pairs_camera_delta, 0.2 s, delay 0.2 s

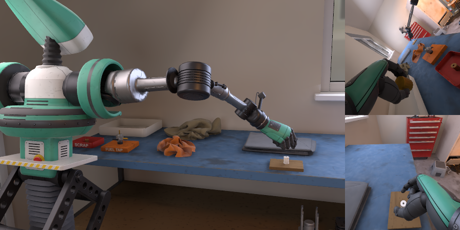R 428 113 1235, 39 70 60, 78 10 -61, 26, tips 15 18 125, 15 74 126, 7 43 74, -10 40 66, -21 39 59. L -453 -40 1772, 58 80 15, -70 39 59, 28, tips 15 -27 124, 23 -68 125, 6 -71 125, -10 -43 56, -22 -41 51. Base. Camera 429, -4 -98 -18

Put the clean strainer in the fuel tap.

R: position x=+0 y=+37 z=-3 grip=-6 thumb thumb_x=+0 thumb_y=+5 thumb_z=-1 index index_x=+0 index_y=-3 index_z=+0 middle middle_x=+0 middle_y=+0 middle_z=+0 ring ring_x=+0 ring_y=+0 ring_z=+0 little little_x=+0 little_y=+0 little_z=-1 | L: position x=+0 y=+0 z=+0 grip=-15 thumb thumb_x=+3 thumb_y=-25 thumb_z=-8 index index_x=-1 index_y=+14 index_z=-4 middle middle_x=+0 middle_y=+10 middle_z=-4 ring ring_x=+0 ring_y=+0 ring_z=+0 little little_x=+1 little_y=+1 little_z=+1 | base forward=+0 left=+0 turn_left=+0.0
